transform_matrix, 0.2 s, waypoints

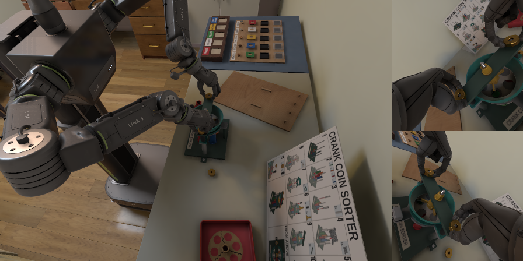R 509 -132 984, -1 0 -100, 88 48 -1, 20, tips 10 24 104, 20 56 105, 5 57 105, -8 34 50, -18 34 45. L 510 28 984, -1 0 -100, -99 13 1, 19, tips 13 -24 104, 20 -55 105, 5 -56 105, -8 -34 50, -17 -33 45. Base. Camera 629 -543 1556, -19 57 -80, 98 19 -10
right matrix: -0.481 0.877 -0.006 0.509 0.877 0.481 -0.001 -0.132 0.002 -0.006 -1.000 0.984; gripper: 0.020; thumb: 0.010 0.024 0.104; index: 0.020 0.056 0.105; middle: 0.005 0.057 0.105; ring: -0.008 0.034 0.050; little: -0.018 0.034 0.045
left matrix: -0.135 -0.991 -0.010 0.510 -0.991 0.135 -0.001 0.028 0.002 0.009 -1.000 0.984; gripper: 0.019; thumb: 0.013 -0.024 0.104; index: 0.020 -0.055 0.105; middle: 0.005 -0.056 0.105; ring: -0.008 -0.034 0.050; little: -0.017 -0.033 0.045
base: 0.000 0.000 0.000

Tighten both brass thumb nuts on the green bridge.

right matrix: -0.395 0.919 -0.003 0.510 0.919 0.395 0.003 -0.132 0.004 -0.002 -1.000 0.985; gripper: 0.005; thumb: 0.015 0.041 0.098; index: 0.018 0.046 0.102; middle: 0.005 0.047 0.102; ring: -0.008 0.035 0.048; little: -0.018 0.034 0.044
left matrix: -0.659 -0.752 -0.007 0.509 -0.752 0.659 -0.004 0.029 0.007 0.003 -1.000 0.984; gripper: 0.004; thumb: 0.013 -0.042 0.098; index: 0.018 -0.043 0.102; middle: 0.005 -0.046 0.101; ring: -0.008 -0.034 0.048; little: -0.017 -0.033 0.044
base: 0.000 0.000 -0.001
